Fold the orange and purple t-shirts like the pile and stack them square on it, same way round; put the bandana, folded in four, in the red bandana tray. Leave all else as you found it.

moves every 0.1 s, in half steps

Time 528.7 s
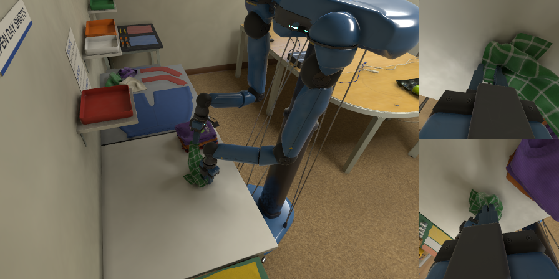C543 R487721480482595476532528591002e566677532 L504756447496600505431494572027e581678423

hold
L500504500500500500490
L500504500500500500490
L500504500500500500490
hold
L500504500500500500490
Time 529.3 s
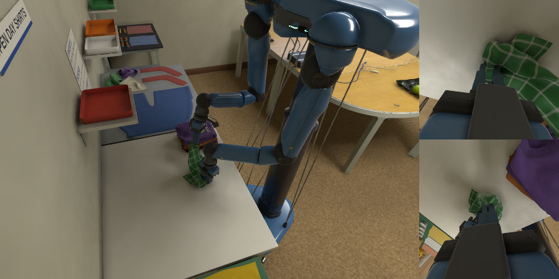C543 R487721480482595476532528591002e566677532 L504757447496600504431494572017e581678423

L500504500500500500491
L500504500502500501491
L499504502502500501495
hold
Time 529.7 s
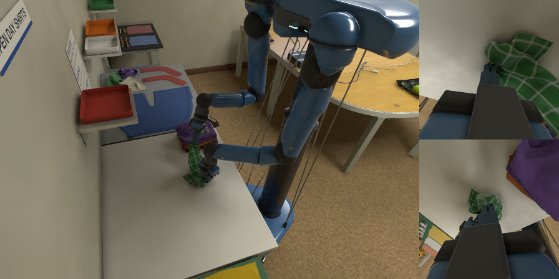C543 R487721480482595476532528591002e566677532 L504757447496600505431494572002e581678423

L500504500
hold
hold
hold
L500506500
hold
L500504500
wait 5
L500506500
hold
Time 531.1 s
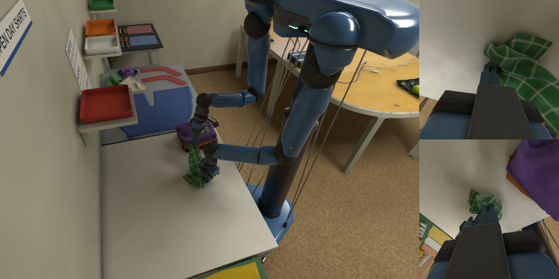C543 R487721480482595476532528591002e566677532 L504757447496600505431493572002e581678423

L500504500
hold
hold
hold
hold
L500506500
hold
L500504500
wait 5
L500506500
hold
L500504500
hold
hold
